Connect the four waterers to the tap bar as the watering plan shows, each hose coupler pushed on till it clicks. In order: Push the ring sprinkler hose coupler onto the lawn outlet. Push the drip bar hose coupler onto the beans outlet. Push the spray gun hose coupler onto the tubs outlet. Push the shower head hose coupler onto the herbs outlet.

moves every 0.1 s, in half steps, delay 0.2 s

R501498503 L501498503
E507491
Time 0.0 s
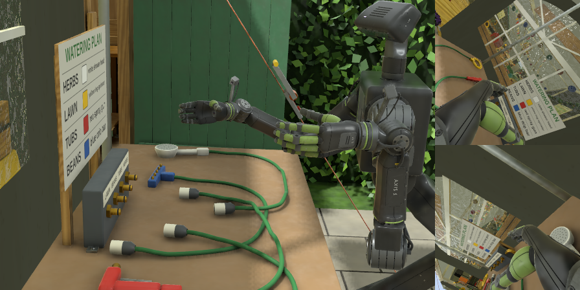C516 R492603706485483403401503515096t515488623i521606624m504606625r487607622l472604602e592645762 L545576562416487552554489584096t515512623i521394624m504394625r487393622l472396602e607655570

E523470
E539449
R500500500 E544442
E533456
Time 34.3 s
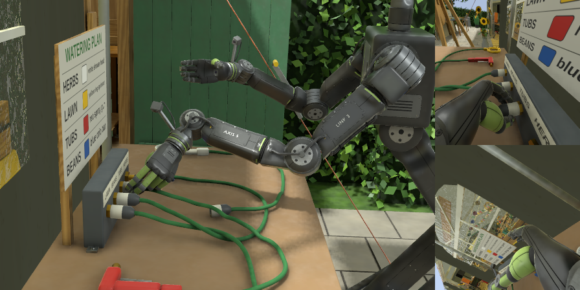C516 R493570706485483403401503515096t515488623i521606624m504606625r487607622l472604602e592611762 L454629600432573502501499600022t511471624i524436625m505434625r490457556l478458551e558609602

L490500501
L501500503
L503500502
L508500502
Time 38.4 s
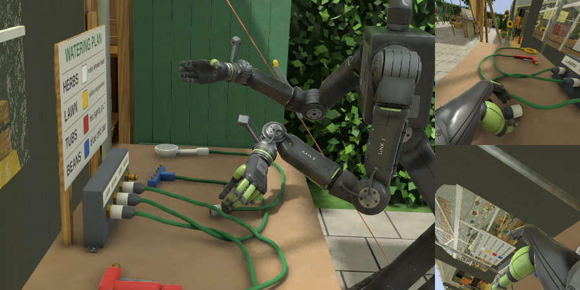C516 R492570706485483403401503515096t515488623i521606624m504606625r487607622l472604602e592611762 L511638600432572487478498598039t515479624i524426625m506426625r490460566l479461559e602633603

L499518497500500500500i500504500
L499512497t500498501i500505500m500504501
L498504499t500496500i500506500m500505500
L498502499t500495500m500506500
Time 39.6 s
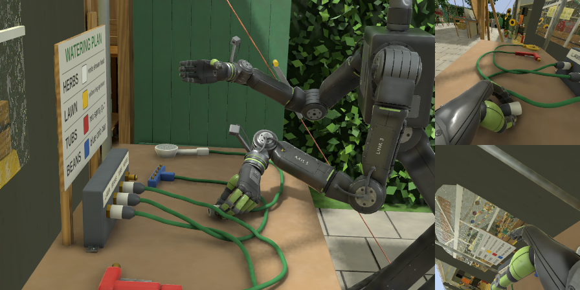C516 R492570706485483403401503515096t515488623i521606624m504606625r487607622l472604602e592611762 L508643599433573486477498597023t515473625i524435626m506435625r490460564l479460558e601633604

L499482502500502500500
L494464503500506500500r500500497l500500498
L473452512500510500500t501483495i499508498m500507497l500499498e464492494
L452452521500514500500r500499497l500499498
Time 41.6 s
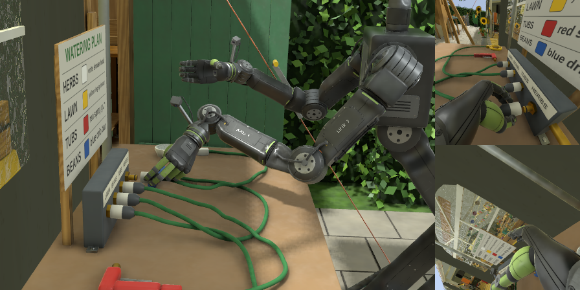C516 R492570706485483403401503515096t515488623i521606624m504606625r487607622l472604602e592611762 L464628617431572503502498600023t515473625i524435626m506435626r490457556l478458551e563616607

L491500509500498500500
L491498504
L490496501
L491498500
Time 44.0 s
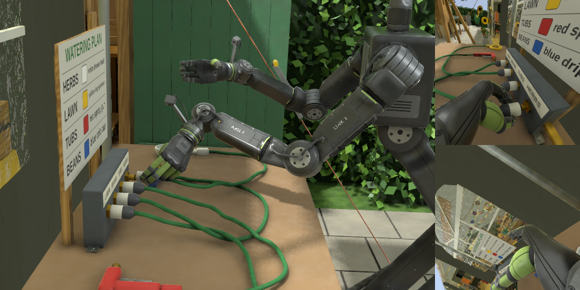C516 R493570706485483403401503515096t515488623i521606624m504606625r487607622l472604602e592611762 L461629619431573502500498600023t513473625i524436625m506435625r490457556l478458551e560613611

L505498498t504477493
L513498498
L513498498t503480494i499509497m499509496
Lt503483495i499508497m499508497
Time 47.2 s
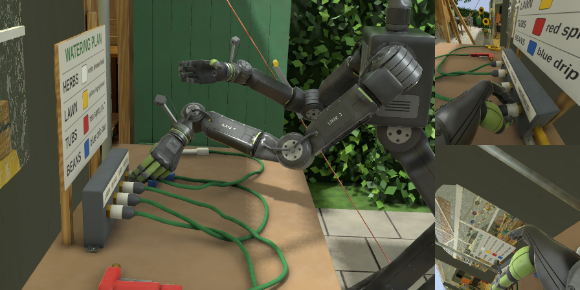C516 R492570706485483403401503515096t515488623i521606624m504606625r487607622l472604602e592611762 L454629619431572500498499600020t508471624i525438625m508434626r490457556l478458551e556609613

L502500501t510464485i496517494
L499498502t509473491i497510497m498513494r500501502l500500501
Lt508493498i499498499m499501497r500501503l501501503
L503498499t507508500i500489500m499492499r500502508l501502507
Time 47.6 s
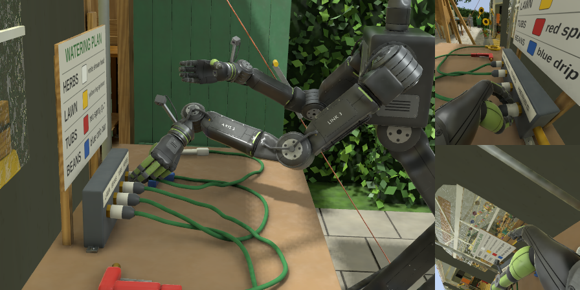C516 R492570706485483403401503515096t515488623i521606624m504606625r487607622l472604602e592611762 L454628619431572500498499600020t508471624i524438625m508435626r490457556l478458551e556609613

L503496499t508510501i500488500m499491499r500501505
Lt505511501i499489501m499493500l500501505
L503494499t501506500i500496500m500497500r500500502
L505490498t500505500i500496500m500496500
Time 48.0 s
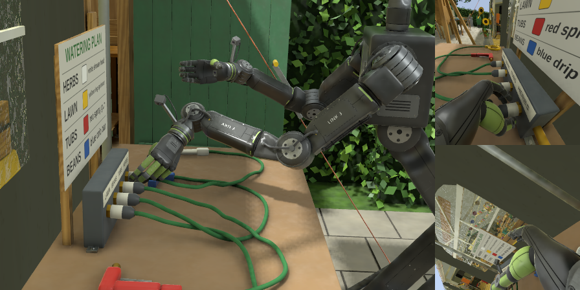C516 R492570706485483403401503515096t515488623i521606624m504606625r487607622l472604602e592611762 L454628619431572500499499600037t515478624i524427625m506426625r490459563l479461558e556608613

L517484498t499509500i500491500m500491500r500500502
L530474496t499505500i500495500m500495500r500500502
L544456488t499511500i500490500m500489500
L553442479t500508500i500493500
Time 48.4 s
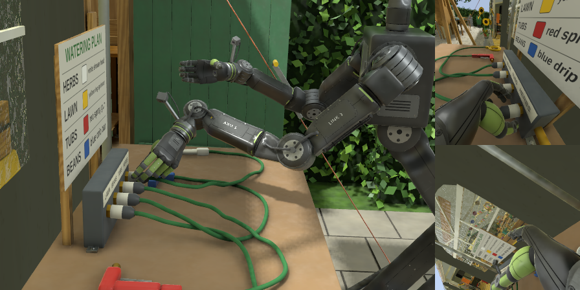C516 R492570706485483403401503515096t515488623i521606624m504606625r487607622l472604602e592611762 L456626619431572500499499600053t515487624i524419625m506419625r490459565l478461559e556609613

L556444460500502504500m500494500
L555454442501504507500
L555464430501504507500e539518430
L553470424501504507500e541514427
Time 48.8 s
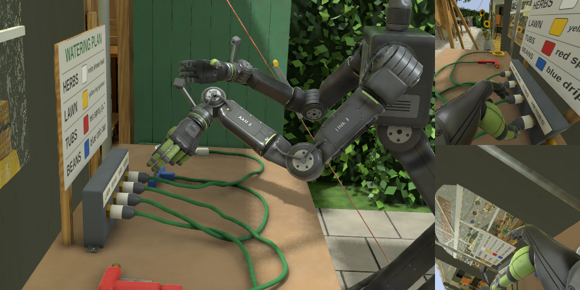C516 R492570706485483403401503515096t515488623i521606624m504606625r487607622l472604602e592611762 L466616614430571501499499600069t515495624i524412625m506411625r490460566l478461559e561614606

L552472423501504507500e545512431
L551472425499504506500e547508437
L548472430499504506500e546504441
L544474437501502507500e544500449
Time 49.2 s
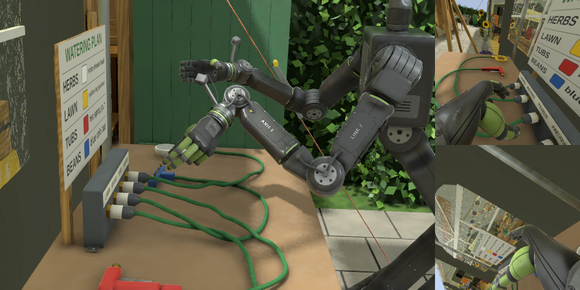C516 R492570706485483403401503515096t515488623i521606624m504606625r487607622l472604602e592611762 L479608595426567504503498600070t515496624i524411625m506411625r490460566l478461559e571617590

L534480450500502504500e536498460
L522486469498502503500e524498474
L512494486499500502500
hold
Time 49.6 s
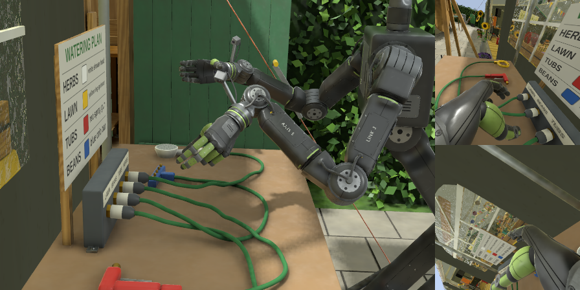C516 R492570706485483403401503515096t515488623i521606624m504606625r487607622l472604602e592611762 L486604584423564505505498600070t515496624i524411625m506411625r490460566l478461559e581618579

L502498501
hold
hold
hold
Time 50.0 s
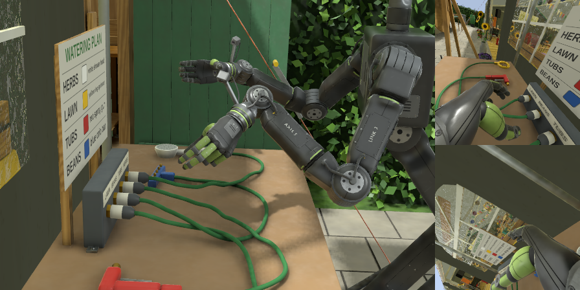C516 R492570706485483403401503515096t515488623i521606624m504606625r487607622l472604602e592611762 L488604582423563505505499600070t515496624i524411625m506411625r490460566l478461559e582618577

hold
hold
hold
hold
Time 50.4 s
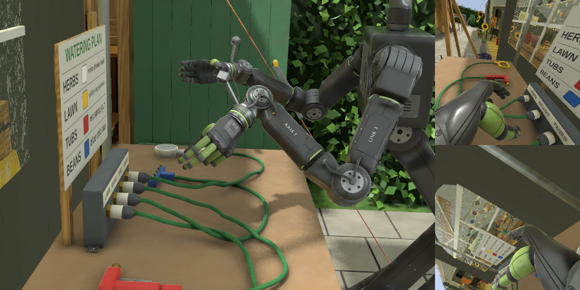C516 R492570706485483403401503515096t515488623i521606624m504606625r487607622l472604602e592611762 L488604582423563505505499600070t515496624i524411625m506411625r490460566l478461559e582618577

done
